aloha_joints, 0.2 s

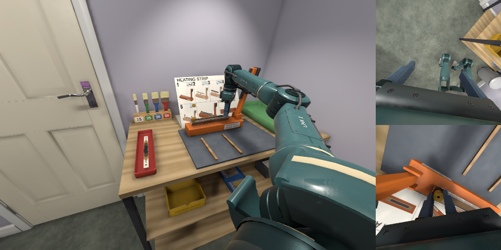R joints 114 71 -103 49 -91 102 -41, 425 -646 105, 0 0 -100, -32 95 0, 23. L joints -6 125 36 119 -46 94 -136, 309 279 219, 0 0 -100, 0 -100 0, 110. Torso joints 250. Base. Head -42 29. Camera 96 -61 384, 65 -58 -49, -67 -74 0
[-0.100, 2.185, 0.634, 2.073, -0.798, 1.646, -2.374, 1.00, 1.985, 1.237, -1.798, 0.863, -1.580, 1.783, -0.719, 0.21, 0.250, 0.000, 0.000, 0.000, -0.736, 0.514]

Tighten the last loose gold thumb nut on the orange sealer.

[-0.100, 2.186, 0.634, 2.072, -0.797, 1.647, -2.375, 1.00, 1.988, 1.235, -1.802, 0.861, -1.579, 1.784, -0.223, 0.16, 0.250, 0.000, 0.000, 0.000, -0.735, 0.514]
